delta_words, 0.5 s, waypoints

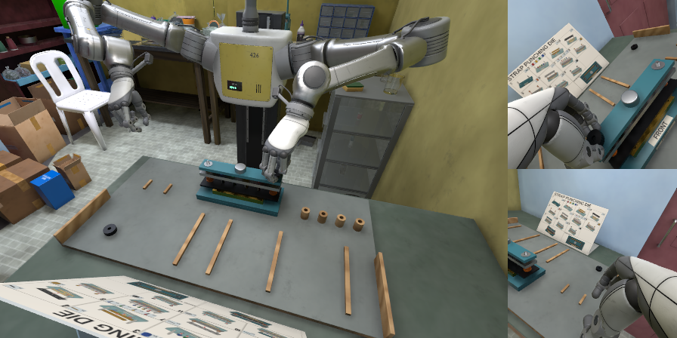R -329 364 645, 33 94 -9, -10 -6 -99, 16, tips 16 28 122, 17 74 124, 7 47 80, -11 44 71. L 61 392 476, 0 100 0, 56 0 83, 20, tips 16 -33 134, 26 -68 135, 6 -69 135, -10 -43 68. Base. Camera 517, 1 63 78, 100 -2 0

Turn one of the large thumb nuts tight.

R right 0i500500500m500500500r500500500 L left 1 up 1 near 1 cw 5 close 16t506457479i496523491m499521490r500499495 B500500500
